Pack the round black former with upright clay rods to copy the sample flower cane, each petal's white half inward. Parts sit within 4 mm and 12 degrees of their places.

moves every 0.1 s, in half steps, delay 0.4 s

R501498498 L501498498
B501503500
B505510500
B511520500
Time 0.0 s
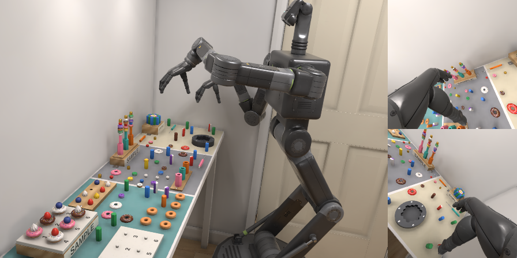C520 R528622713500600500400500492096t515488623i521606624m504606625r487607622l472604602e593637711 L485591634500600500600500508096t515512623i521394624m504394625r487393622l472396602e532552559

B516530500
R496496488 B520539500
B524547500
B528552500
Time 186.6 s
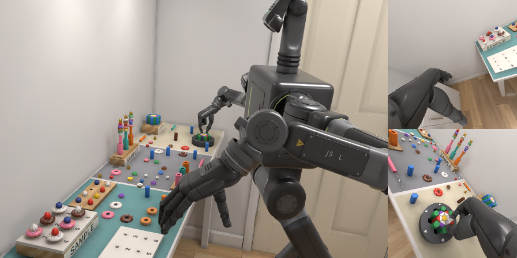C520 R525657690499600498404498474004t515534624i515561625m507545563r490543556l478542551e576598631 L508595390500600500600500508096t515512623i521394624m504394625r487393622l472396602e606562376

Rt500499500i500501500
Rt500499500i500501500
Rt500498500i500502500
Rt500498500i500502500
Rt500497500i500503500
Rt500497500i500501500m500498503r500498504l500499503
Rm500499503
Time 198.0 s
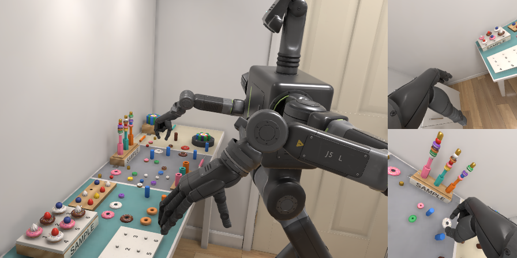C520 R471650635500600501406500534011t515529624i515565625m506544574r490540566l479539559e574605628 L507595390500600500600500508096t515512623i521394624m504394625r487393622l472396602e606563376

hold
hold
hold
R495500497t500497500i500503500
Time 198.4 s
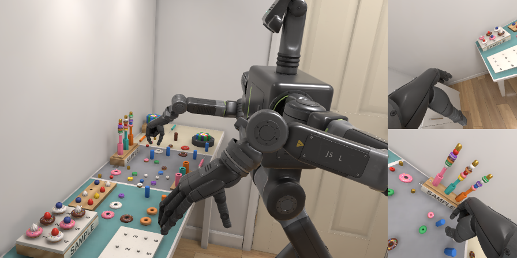C520 R465653628500600500404500528011t515529624i515565625m506544574r490540566l479539559e566607628 L508595390500600500600500508096t515512623i521394624m504394625r487393622l472396602e606563376

R491502495500502500500
R490510494500504500500
R490520494
R493534496
R497542498
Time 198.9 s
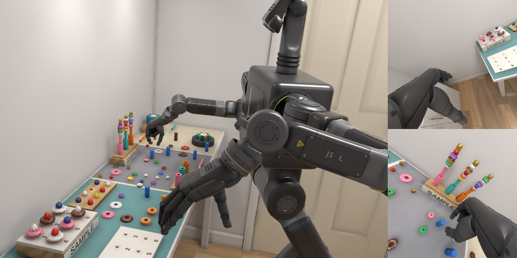C520 R464653628500600500404500527012t515528624i515566625m506544574r490540566l479539559e566607628 L508595390500600500600500508096t515512623i521394624m504394625r487393622l472396602e606563376

R498536499
R498524499
R497510501500502500500
hold
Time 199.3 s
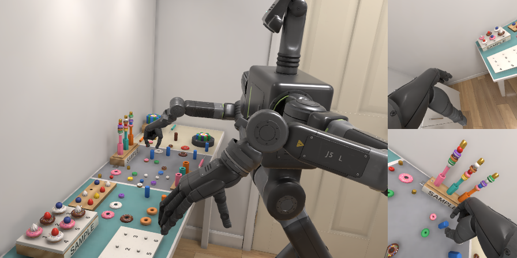C520 R463657626500600500404500529015t515526624i515568625m506544574r490540566l479539559e564609627 L508595390500600500600500508096t515512623i521394624m504394625r487393622l472396602e606563376

hold
hold
Rt500505500i500496500
hold
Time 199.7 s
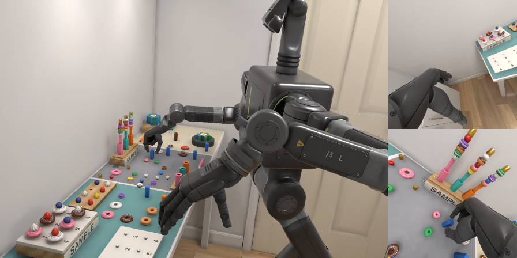C520 R463663626500600500404500530015t515526624i515568625m506544574r490540566l479539559e564612625 L508595390500600500600500508096t515512623i521394624m504394625r487393622l472396602e606563376

Rt500505500i500496500
Rt500504500i500495500
Rt500504500
Rt500504500i500495500
Rt501500500i500498500
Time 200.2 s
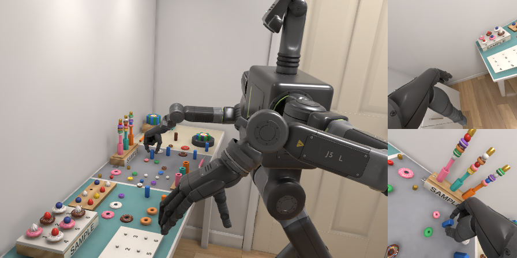C520 R463663626500600500405500530010t515530624i515565625m506544574r490540566l479539559e564612625 L508595390500600500600500508096t515512623i521394624m504394625r487393622l472396602e606563376

Rt501504499i501495499m500500499r500500499
Rt501508497i502491497m500500497r500500497l501500497
Ri501492497
Rt500509497i501491497m500500497r500500497
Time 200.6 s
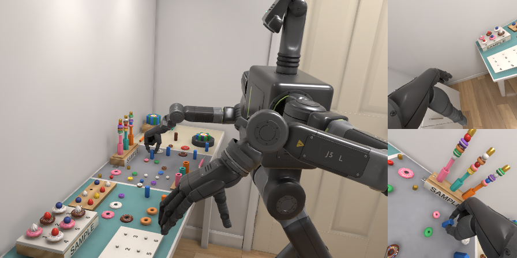C520 R463663626500600500405500530005t515533625i515561626m506544574r490540566l479539559e564612625 L508595390500600500600500508096t515512623i521394624m504394625r487393622l472396602e606563376

R498496499m500500497r500500497l501500497
R498490499m500500497
R497486501t501509498m500500497r500500497
R497482501m500500497r500500497l500500498
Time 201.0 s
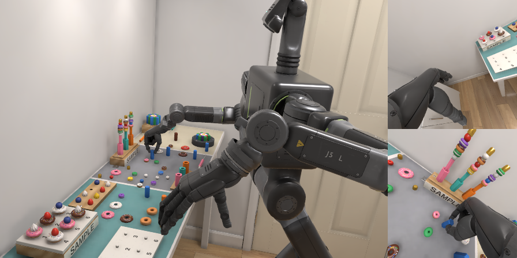C520 R463663626500600500405500530004t515533624i516560625m506544572r490540563l479539557e564612625 L508595390500600500600500508096t515512623i521394624m504394625r487393622l472396602e606563376

R497476501
R499466502m500500497r500501497l500501498
R502456504
R510444511500502500500m500500497l500501499
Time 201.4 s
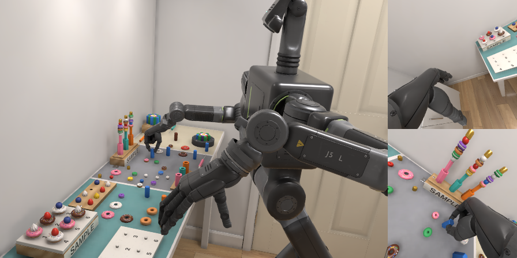C520 R463661626500600500405500530004t515533624i516560625m506544568r490540560l480539554e564611625 L508595390500600500600500508096t515512623i521394624m504394625r487393622l472396602e606563376

R521434527500506500500
R537442546498510499500m500501498r499501499l500501499
R554460569500512500500
R570480585501516498500
